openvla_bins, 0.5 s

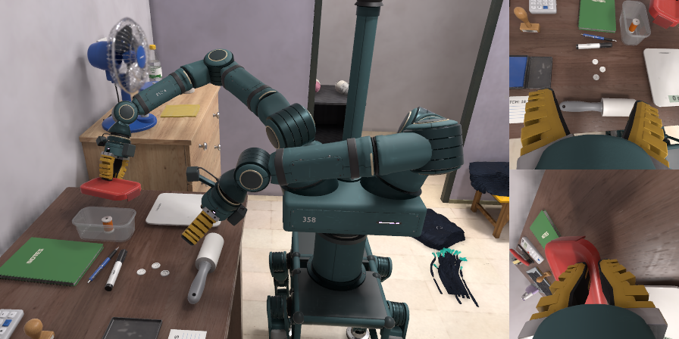R -428 22 1197, -19 98 -6, 40 13 91, 9. L -125 119 879, -63 61 49, 23 -45 86, 80. Camera 691, 1 -89 -46

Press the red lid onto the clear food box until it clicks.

110 157 82 128 67 102 15 128 128 128 128 128 128 234
